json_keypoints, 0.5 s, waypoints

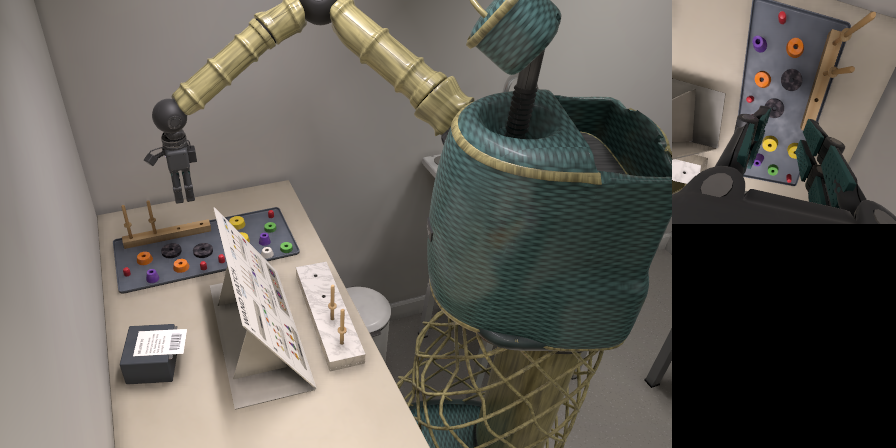R 830 -312 1095, -1 0 -100, 26 -97 0, 46. Base. Camera 453 1080 2058, -3 -79 -61, -100 3 1
{"arm": {"points": [830.7, -312.5, 1215.1, 821.2, -280.7, 1095.2, 838.3, -344.1, 1095.0]}, "base": [0.0, 0.0, 0.000]}

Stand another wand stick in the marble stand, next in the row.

{"arm": {"points": [965.8, -356.7, 1178.7, 957.5, -325.3, 1058.6, 974.6, -388.7, 1058.8]}}
